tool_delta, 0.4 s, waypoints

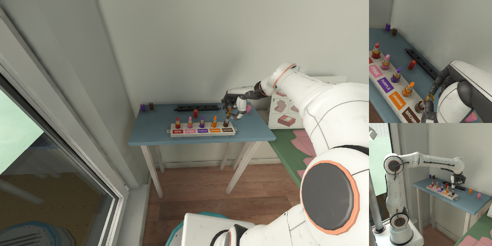R 226 425 525, -12 99 0, -38 -5 92, 6, tips 24 46 154, 25 84 157, 9 62 98, -14 58 87, -31 57 79. Base. Camera 515, 0 67 74, 100 0 0

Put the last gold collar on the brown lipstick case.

R498498523499500500498t500501500i500498499m500500501r500500500l500500500
